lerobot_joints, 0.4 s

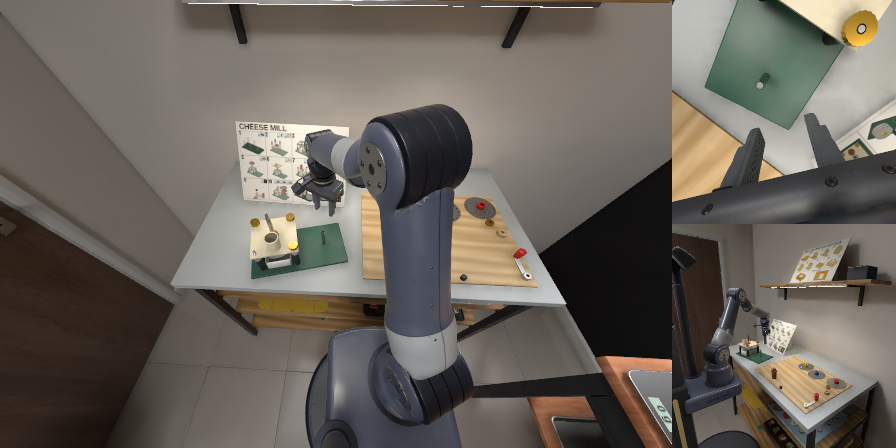R joints -25 36 78 0 67 55, 499 207 146, -1 0 -100, 51 86 0, 44. Torso joints 521. Base. Camera 17 157 680, 62 2 -78, 3 -100 0
{"j1.pos": -25.0, "j2.pos": 35.5, "j3.pos": 77.6, "j4.pos": 0.4, "j5.pos": 67.0, "j6.pos": 55.3, "grip.pos": 40, "t1.pos": 520.6, "forward.pos": 0.0, "left.pos": 0.0, "turn_left.pos": 0.0}

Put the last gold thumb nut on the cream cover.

{"j1.pos": -11.6, "j2.pos": 33.4, "j3.pos": 84.0, "j4.pos": 0.0, "j5.pos": 62.6, "j6.pos": 33.5, "grip.pos": 48, "t1.pos": 520.6, "forward.pos": 0.0, "left.pos": 0.1, "turn_left.pos": 0.0}
